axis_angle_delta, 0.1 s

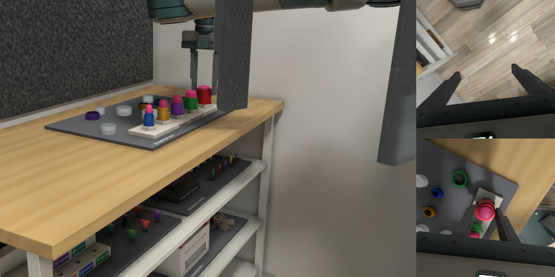R 134 -737 69, 0 0 -100, -65 76 0, 47. L 716 115 266, 0 0 -100, 0 100 0, 128. Base. Camera 951 310 341, -60 -74 -30, -79 62 3

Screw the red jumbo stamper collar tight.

right position: 0.0 0.0 0.0; rotation: 0.01 0.00 -1.00 38.5; gripper: 4.3
left position: 0.0 0.0 0.0; rotation: -0.69 -0.72 -0.02 0.1
base: 0.0 0.0 0.0
